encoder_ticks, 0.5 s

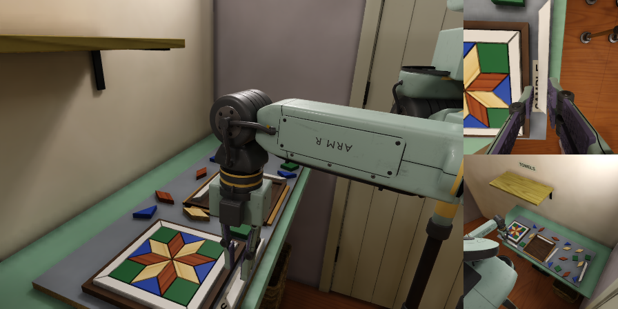R joints -109 95 85 120 82 92 77, 504 309 822, 0 0 -100, -100 -3 0, 20. Torso joints 597. Base. Camera 371 670 1164, 36 -86 -37, -92 -39 2
812,3134,3014,3416,2986,3090,2919,20,597,0,0,2048

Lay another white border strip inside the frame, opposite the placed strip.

802,3132,3019,3411,2993,3089,2934,20,597,0,0,2048
